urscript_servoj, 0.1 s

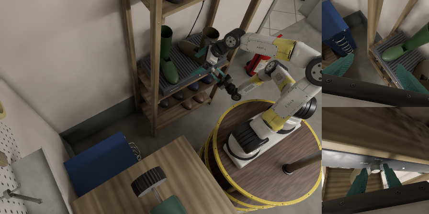R joints 47 108 19 78 -90 -102 118, 607 -163 32, 71 41 57, 1 81 -59, 40. L joints -94 41 -99 120 17 42 32, 524 137 413, 37 34 -86, 68 -74 0, 110. Camera 10 711 1397, 36 -26 -89, -54 -84 3
servoj([0.8288, 1.8766, 0.3281, 1.3619, -1.5698, -1.7846, 2.0532]) # right
rq_move(161) # right
servoj([-1.6385, 0.7132, -1.7294, 2.1030, 0.2971, 0.7389, 0.5557]) # left
rq_move(1) # left

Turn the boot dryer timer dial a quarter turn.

servoj([0.8321, 1.8794, 0.3254, 1.3596, -1.5727, -1.7902, 2.0559]) # right
